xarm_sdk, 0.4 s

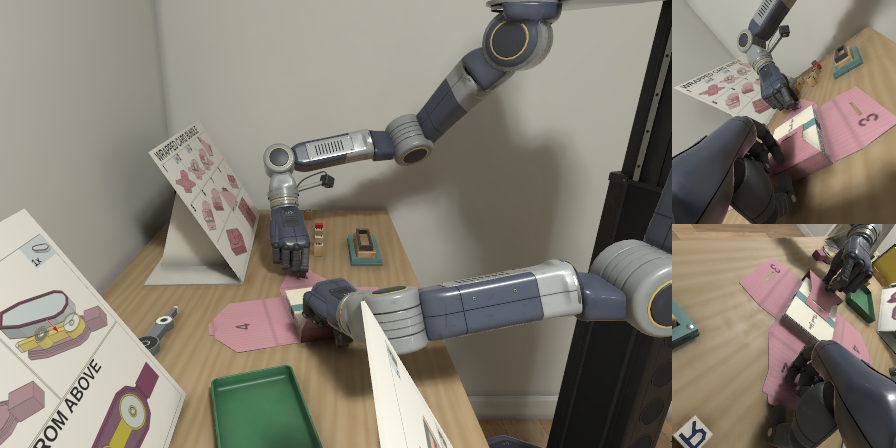R 470 -326 -1, 0 -8 -100, 5 100 -8, 17, tips 17 24 107, 17 67 108, 6 44 74, -10 41 66, -21 39 59. L 482 -80 16, 4 -45 -89, -8 89 -46, 5, tips 17 -33 104, 18 -62 105, 7 -44 66, -10 -40 60, -22 -40 54. Base. Camera 702 508 430, -33 -88 -35, -94 35 2
right.set_servo_cartesian([470.2, -325.6, -1.1, -175.4, 0.0, 177.2])
right.set_gripper_position(146)
right.move_thumb(17.4, 23.9, 107.4)
right.move_index(17.4, 67.3, 107.5)
right.move_middle(5.9, 43.6, 74.3)
right.move_ring(-9.6, 40.6, 66.0)
right.move_little(-21.1, 38.7, 59.3)
left.set_servo_cartesian([481.8, -80.5, 16.5, -152.9, 0.1, -174.5])
left.set_gripper_position(45)
left.move_thumb(16.7, -33.0, 104.3)
left.move_index(18.2, -62.3, 105.2)
left.move_middle(6.6, -44.0, 66.4)
left.move_ring(-9.8, -39.8, 60.2)
left.move_little(-21.9, -39.6, 54.4)
base.move(0.0, 0.0, 0.0)

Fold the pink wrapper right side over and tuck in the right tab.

right.set_servo_cartesian([470.4, -318.4, -1.3, -172.9, -0.1, 177.1])
right.set_gripper_position(102)
right.move_thumb(16.3, 28.5, 105.4)
right.move_index(17.3, 67.5, 108.0)
right.move_middle(5.8, 43.7, 74.3)
right.move_ring(-9.7, 40.7, 65.9)
right.move_little(-20.8, 38.7, 59.2)
left.set_servo_cartesian([481.6, -80.7, 11.8, -153.3, 0.0, -174.5])
left.set_gripper_position(56)
left.move_thumb(17.7, -32.7, 104.4)
left.move_index(17.4, -64.0, 108.8)
left.move_middle(6.6, -44.0, 66.7)
left.move_ring(-9.9, -40.4, 60.0)
left.move_little(-21.7, -39.6, 54.5)
base.move(0.0, 0.1, 0.0)
